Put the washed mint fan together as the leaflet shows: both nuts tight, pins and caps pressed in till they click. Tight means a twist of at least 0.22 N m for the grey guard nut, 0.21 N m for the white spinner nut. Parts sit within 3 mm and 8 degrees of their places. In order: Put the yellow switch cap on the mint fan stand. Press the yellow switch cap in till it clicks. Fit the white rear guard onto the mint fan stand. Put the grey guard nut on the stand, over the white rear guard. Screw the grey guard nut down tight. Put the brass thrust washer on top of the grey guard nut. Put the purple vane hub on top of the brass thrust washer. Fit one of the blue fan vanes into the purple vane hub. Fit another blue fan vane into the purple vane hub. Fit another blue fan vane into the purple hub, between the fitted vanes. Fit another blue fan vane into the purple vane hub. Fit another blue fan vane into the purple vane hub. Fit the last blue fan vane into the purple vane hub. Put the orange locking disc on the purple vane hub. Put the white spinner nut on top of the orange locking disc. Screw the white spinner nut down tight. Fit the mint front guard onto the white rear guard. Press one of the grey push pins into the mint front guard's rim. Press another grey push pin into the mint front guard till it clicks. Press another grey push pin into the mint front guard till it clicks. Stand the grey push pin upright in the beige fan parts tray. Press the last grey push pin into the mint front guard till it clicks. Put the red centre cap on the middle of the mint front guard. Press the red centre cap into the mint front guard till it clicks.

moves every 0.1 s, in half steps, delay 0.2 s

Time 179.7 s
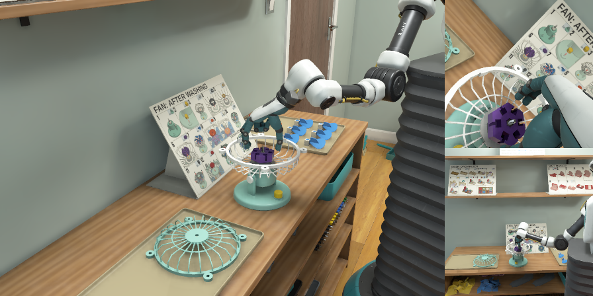C524 R527611512500600500405500530071t515504624i524590626m506589626r490540565l479539560e619581544

hold
hold
hold
Ri499501500m500499500
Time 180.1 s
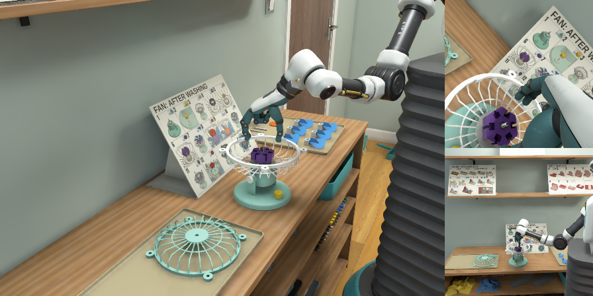C524 R528608512500600500405500530071t515504624i524590626m506589626r490540566l479539560e619580543

Rt500496500i498505500m499487497
Rt500490500i495511500m499466481
Rt500486499i494513498m500460463
Rt500488499i494509498m501471460
Rm501489474
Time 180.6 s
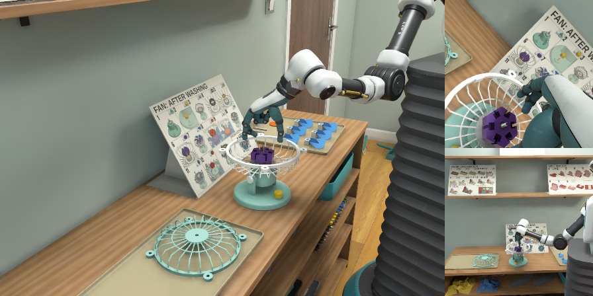C524 R528608512500600500405500530069t515492624i518602625m505549596r490540566l479539560e619580543

Rm501497489
Rm500499494
Rm500500495
hold
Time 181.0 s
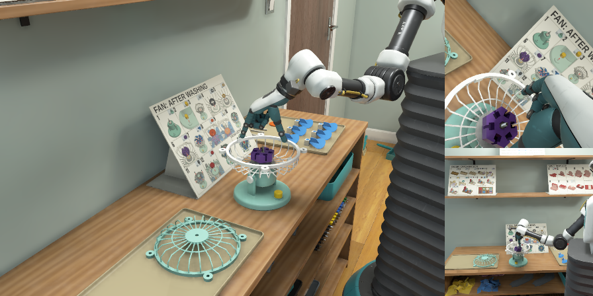C524 R528608512500600500405500530072t515487623i515605624m506543576r490540566l479539560e619580543

hold
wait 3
R506496523500502500500t500510502i500491502
R508496552500506500500t500516502i500484502
R510496585502508502500i500485501
